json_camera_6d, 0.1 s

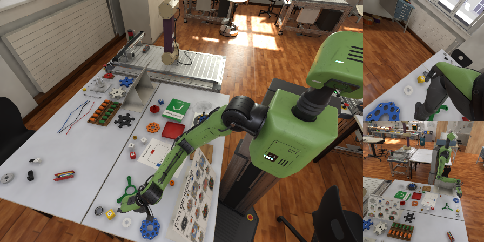R -225 422 825, -3 67 75, -100 0 -3, 39, tips 15 9 116, 15 82 115, 7 44 74, -10 40 66. Base. Camera 1789, 3 -67 -74
{"arm": {"position": [-0.225, 0.422, 0.825], "rotation": [0.023, 0.746, -0.665, -0.999, 0.000, -0.035], "gripper": 0.039, "thumb": [0.015, 0.009, 0.116], "index": [0.015, 0.082, 0.115], "middle": [0.007, 0.044, 0.074], "ring": [-0.010, 0.040, 0.066]}, "base": [0.000, 0.000, 0.000]}

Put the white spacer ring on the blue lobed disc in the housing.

{"arm": {"position": [-0.252, 0.456, 0.857], "rotation": [0.091, 0.741, -0.666, -0.995, 0.045, -0.086], "gripper": 0.034, "thumb": [0.015, 0.014, 0.113], "index": [0.015, 0.080, 0.115], "middle": [0.007, 0.043, 0.074], "ring": [-0.010, 0.040, 0.066]}, "base": [0.000, 0.000, 0.000]}
